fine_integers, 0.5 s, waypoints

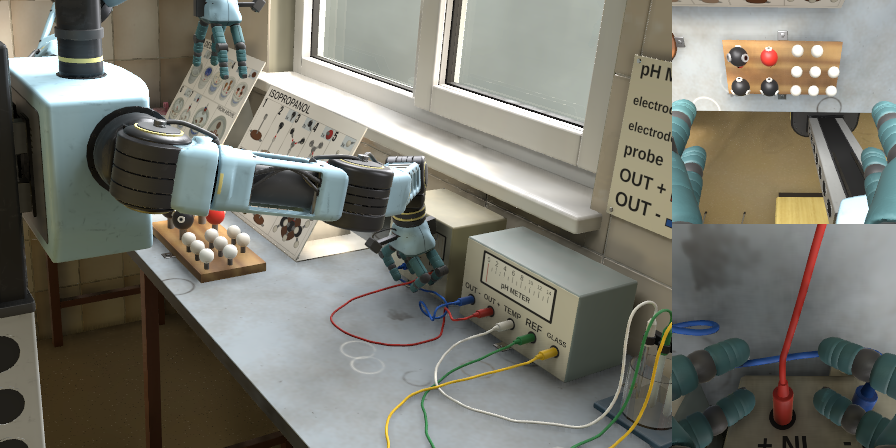R 608 -101 29, 19 0 -98, -1 100 0, 38, tips 19 -27 111, 19 27 111, -19 27 111, -19 -27 111. L 381 266 377, 0 0 -100, 0 -100 0, 112, tips 19 66 131, 19 -66 131, -19 -66 131, -19 66 131. Base. Camera -249 -1173 663, 50 79 -36, 85 -52 5
60813,-10080,2936,-90,29543,-12,3752,1858,-2675,11104,1857,2697,11115,-1857,2653,11099,-1857,-2660,11093,38091,26561,37651,31415,-3,-37,11170,1857,6610,13105,1857,-6606,13105,-1857,-6606,13105,-1857,6612,13102,0,0,0

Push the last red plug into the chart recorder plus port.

52652,-10052,12477,-112,30827,-104,3694,1858,-2702,11110,1857,2644,11063,-1857,2645,11111,-1857,-2651,11104,38059,26549,37670,31425,-3,-42,11170,1856,6610,13104,1857,-6606,13105,-1857,-6606,13105,-1857,6614,13102,10,1,1
